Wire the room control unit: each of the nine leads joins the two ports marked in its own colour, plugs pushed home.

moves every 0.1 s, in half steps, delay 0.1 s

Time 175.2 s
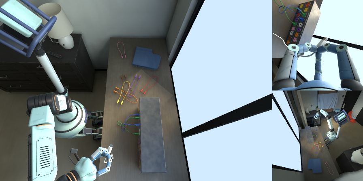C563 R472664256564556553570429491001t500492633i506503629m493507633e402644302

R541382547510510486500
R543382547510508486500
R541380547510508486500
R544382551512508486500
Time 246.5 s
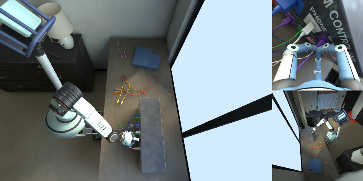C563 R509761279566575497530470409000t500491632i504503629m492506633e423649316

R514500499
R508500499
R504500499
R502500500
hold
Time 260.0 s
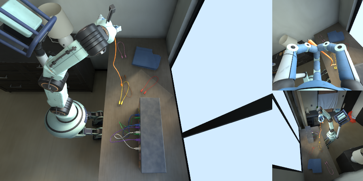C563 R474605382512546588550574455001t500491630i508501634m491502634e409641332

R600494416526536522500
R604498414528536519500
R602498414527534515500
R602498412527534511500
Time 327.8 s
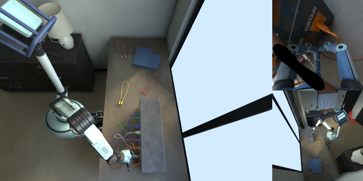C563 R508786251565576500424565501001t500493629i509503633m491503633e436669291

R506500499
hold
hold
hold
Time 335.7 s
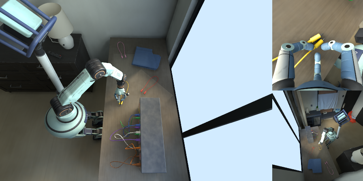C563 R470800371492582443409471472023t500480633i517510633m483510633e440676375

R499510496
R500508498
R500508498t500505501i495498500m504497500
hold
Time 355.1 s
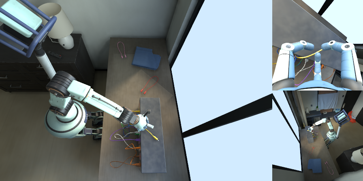C563 R530729295557582492499490400023t500480633i517510633m483510633e420646326

R530496466488526523500
R524500475485524519500
R519512482486518513500
R516524489491512508500
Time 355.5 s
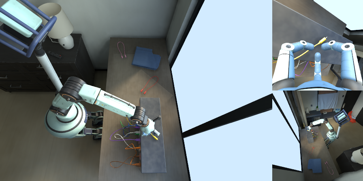C563 R535728288542588477485481403023t500480633i517510633m483510633e428651325

R511528492495506505500
R505528495
R504518499
hold
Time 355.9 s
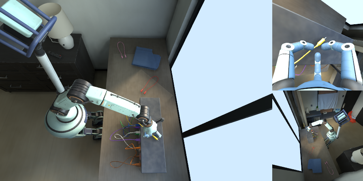C563 R537734285536588471480476405023t500480633i517510633m483510633e433655324

hold
hold
R502516487
R506530477500498500500
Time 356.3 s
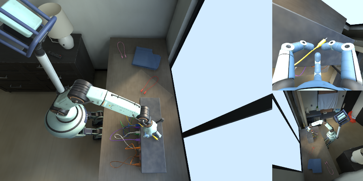C563 R537735285537588471481476405023t500480633i517510633m483510633e434655324

R510532480
R510524488
R507516495
R502510500
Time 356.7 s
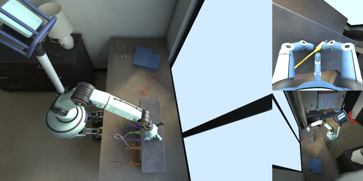C563 R539741282537588471481476405023t500480633i517510633m483510633e437658322

R500508500
hold
Rt500504501i495497500m503497501
hold
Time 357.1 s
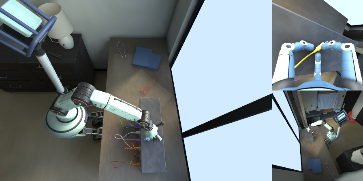C563 R539741282537588471481476405023t500481632i517510633m483510632e437658322

Rm504497501
Rt500504500i495497500m504497500
Rt500504500m505497500
Rt500504500i495497500m505497500
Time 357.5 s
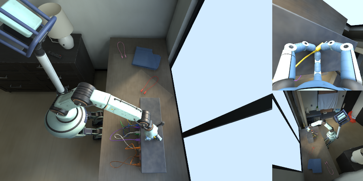C563 R540741281537588471481476405015t500486633i516509633m487507633e437658322

Rt500504500m500500499
Rt500500499i494497499
hold
Rt500503498i495497497m505497497
Rt500505498i494496496m508496496
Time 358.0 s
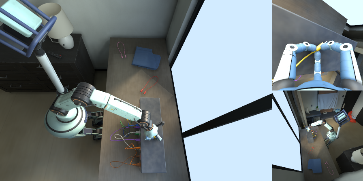C563 R540741282538588471481476405014t500488633i515509634m487507633e437658322

R498504500
R500496500t500505497i495497498m507495496
R502488500t500506496m507494495
R500484500t500506496i498499500m507494495
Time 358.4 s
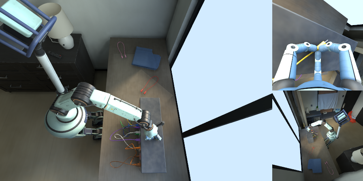C563 R539740282537588471481476405006t500490632i510505630m491506632e437658322

R500480500t500506496
R500480498i496498498m508494494
R500482498
R502486500
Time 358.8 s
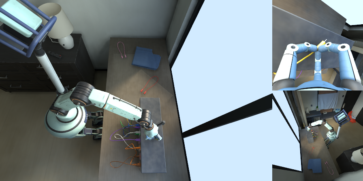C563 R539736282537588471481476405003t500490632i507504629m492507633e436657322

R502492500
R500498500
hold
hold
hold
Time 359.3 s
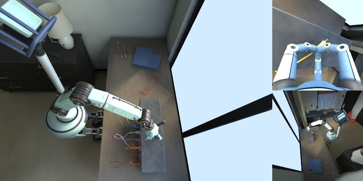C563 R539735282537588471481476405002t500491632i507504628m492507632e436657322

R498500500502498498500
R486498503505492493500t500507496i498499499m508493493
R473494507510486488500m509493493
R460494514513480483500i497498499
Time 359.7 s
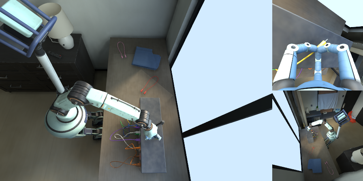C563 R538735282541588475485479403002t500491632i507504628m492507633e434655322

R449494522512478479500t500507495
R437496534510476476500i496498498m510492492
R428500548504476477500t500508494i495497497m511491491
R426504561494476481500t500509494i494496496m512490490
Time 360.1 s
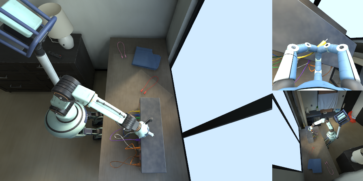C563 R524734290560580491501488401001t500491632i506504628m492507633e416644326

R426508573487478486500t500507496i497498499m509492493
R427512579480480493500
R430516584475480497500t500508495i497498498
R435520587471480499500i496497497m510492491
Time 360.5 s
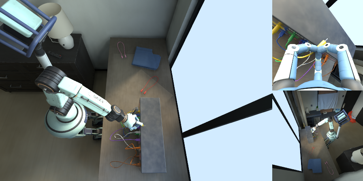C563 R511735305567574491513476404001t500491633i506504629m493507634e404639331

R443528586470480502500i496498498m510492492
R453540588468480504500
R465546588469480506500
R480550591469484510500
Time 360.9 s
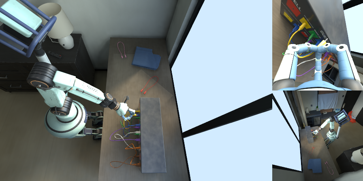C563 R499742323568571483526455414001t500492633i506504629m493507634e395637335

R491552593470490516500
R502554589475496521500
R507562582480498522500
R508580553486500515500
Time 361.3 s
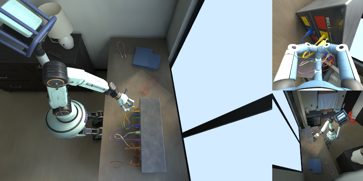C563 R498755345559575471538442428001t500492633i506504629m493507634e410642342

R504596524495500507500
R503598506
R502590502t500509494i495497496m511491490
R502576502t500510493i493496495m512490489
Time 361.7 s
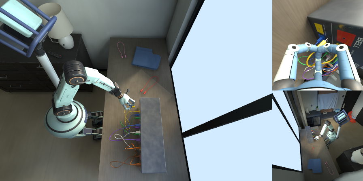C563 R499773348557576469540442429001t500492633i506504629m493507634e423649348

R504562501t500511492i492495494m514489487
R506546499t500510494i494496496m512490490
R506532499t500508494i496497497m510491491
R502514500
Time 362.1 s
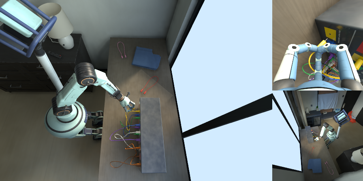C563 R500787348557576469540442429001t500492634i506504630m493507634e435659353

R500504500
hold
R500500500
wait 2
R511500502499504494500
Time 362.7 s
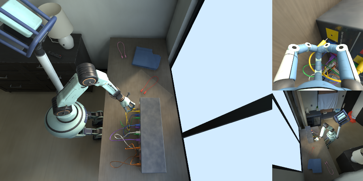C563 R500787348557576469540442429001t500492633i506504630m493507634e435659353

R521498504498506490500
R519500505
R514500501
R510500498
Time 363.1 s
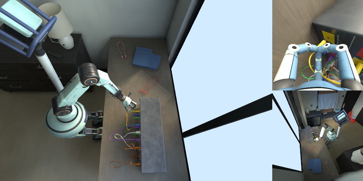C563 R504787348559574467536440429001t500492633i506504630m493507634e437661354

R510500500
R510500500
R508500501
R508498501t500509494i495497497m511491491
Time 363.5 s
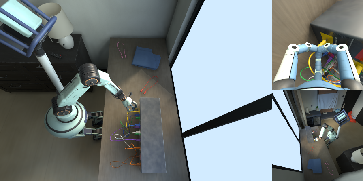C563 R505787348559574467536440429001t500492633i506504630m493507634e437661354

R508500501t500510493i494496495m512490489
R508500499t500511492i493496494m514489488
Ri492495494m514489487
hold
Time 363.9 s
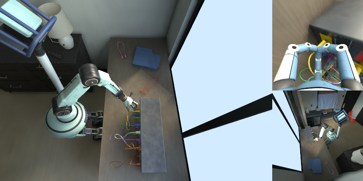C563 R506787348559574467536440429001t500492633i506504629m493507634e438662354

hold
R506500499t500513490i490494491m517488484
R510500500t500519484i483490484m523484475
R512500500499500496500t500520482i482489481m525483472
R514500499501498494500i482489481
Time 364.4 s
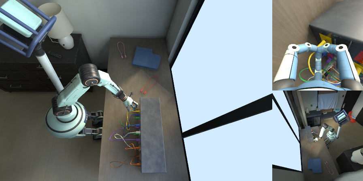C563 R507787348559573467535439429000t500492633i505503629m493507634e438662354

R516500501
R518498501
R518500499t500520483
R518500499
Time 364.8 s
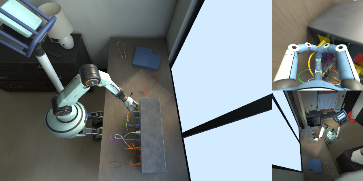C563 R508787348561573468535439429000t500492633i505503629m493507634e439662354

R518500501
hold
R512500500
R506500499
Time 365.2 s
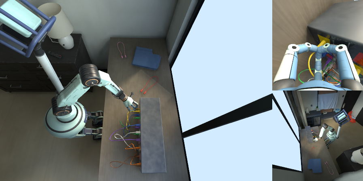C563 R508787348561573468535439429000t500492633i505503629m493507634e439662354

R502500500
R500500500
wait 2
R498500500t500518485i484490484m523484475
R496500499t500507492i494496494m511490487
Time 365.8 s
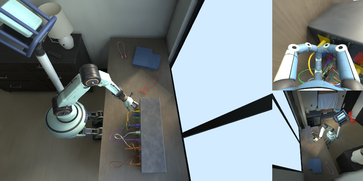C563 R508787348561572468535439429000t500492633i505504629m493507634e438662354

Rt500493499i507503501m496499496
R494500499t500488500i512506503m490502498
R492500501t500487501m489503499
R492498501t500492501
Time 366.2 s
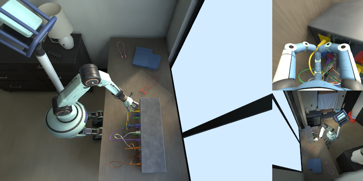C563 R507787348561572468535439429017t500482633i514508631m486508631e438662354

R492498499t500498500m497502501
R488498500
R482496501
R474494503
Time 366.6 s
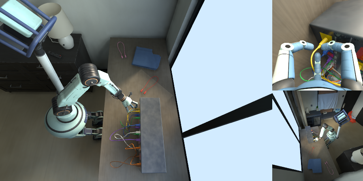C563 R504786348561572468535439429024t500480633i517509632m483510632e437661354

R456488504t500501500
R438480507500498500500
R435464512507488503500
R442450515516480507500
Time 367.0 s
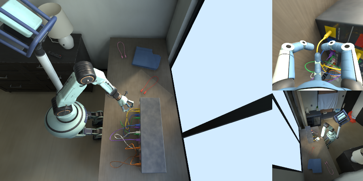C563 R493782350562573472538441429023t500481633i517509632m483510632e429654353

R456444512518474511500
R467442510518472511500
R473440509517470513500
R477438508515470514500
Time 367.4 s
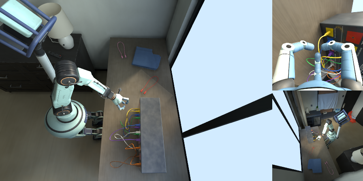C563 R484769353559580494556453432023t500481633i517509632m483510632e411642342

R480434504510468510500
R487432498505466507500
R497432494498464502500
R508434490493464497500
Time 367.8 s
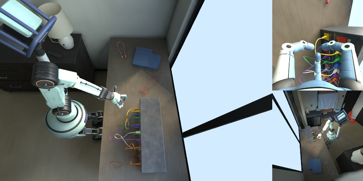C563 R481755354554583511574459447023t500481633i517509632m483510632e393636335

R516438489491466494500
R523440490488468492500
R526440489486470490500
R524442489484470491500
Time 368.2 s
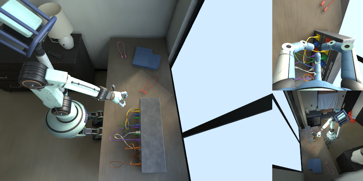C563 R484743352555582517581452468023t500481633i517509632m483510632e386635334

R524442489482470493500
R525444491480472493500
R522448496481476495500
R516458499483484497500
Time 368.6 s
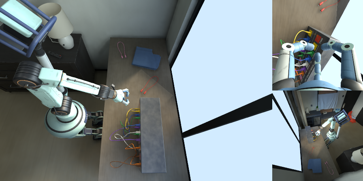C563 R490729350555581518583444496023t500481633i517509632m483510632e381635334

R508476499489492498500
R502492500
hold
R500500500500500500500
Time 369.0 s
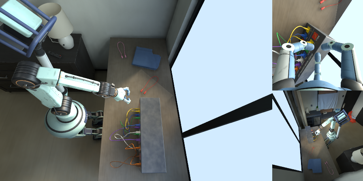C563 R491726350555582516583444501023t500481633i517509632m483510632e380635334

hold
B500503500
B501507500
B502512500
B504517500
B504522500
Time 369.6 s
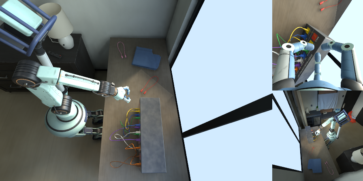C563 R491726353555582516583444501023t500481633i517509632m483510632e380635339

B505525500
R500500502 B505529500
B506532500
B507534500
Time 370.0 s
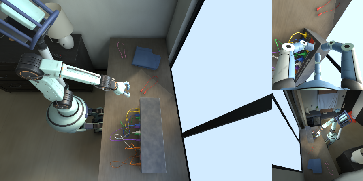C563 R491726365555582516583444501023t500481633i517509632m483510632e379635351

B507535501
R500500500 B507536501
B507537500
B507537500
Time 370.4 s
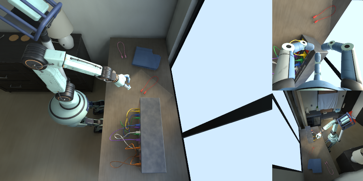C563 R490726379555582516583444501023t500481633i517509632m483510632e379635363

B507537500
B506535500
B506532500
B506529500
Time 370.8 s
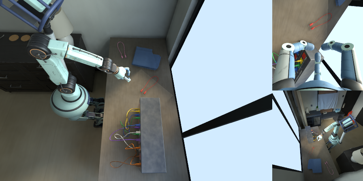C563 R490726395555582516583444501023t500481633i517509632m483510632e379635379

B505525500
B504521500
B503517500
B502512500
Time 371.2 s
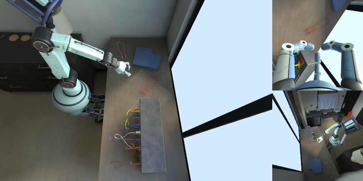C563 R490726407555582516583444501023t500481633i517509632m483510632e379635391

B501507500
hold
hold
hold
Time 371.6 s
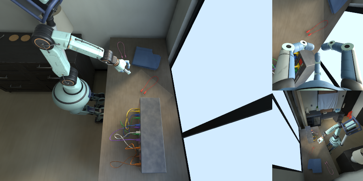C563 R489726410555582516583444501023t500481633i517509632m483510632e378635395

hold
hold
R499510518497490505500
R499520537491480508500
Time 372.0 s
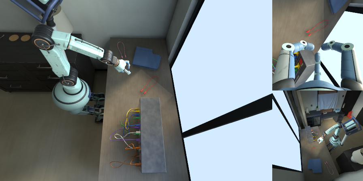C563 R489726410555582516583444502023t500481633i517509632m483510632e379635394

R499526549488474510500
R498532557488472512500
R497532562486470513500
R496534564486468513500
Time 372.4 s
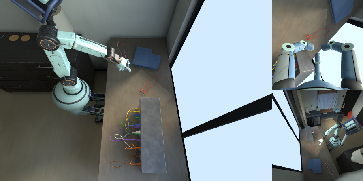C563 R489732422545588518585452523023t500481633i517509632m483510632e388636395

R496534564486468513500
R496534566484468513500
R494534568484468513500
R492536569484468511500
